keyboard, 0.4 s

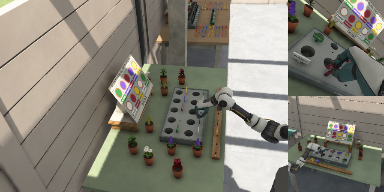R 245 1099 1181, -16 99 4, -94 -17 31, 0, tips 15 39 124, 24 53 125, 7 54 124, -11 42 56, -22 41 51. Base. Camera 1161, -6 61 79, 100 9 0

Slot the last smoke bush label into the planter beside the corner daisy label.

> f9
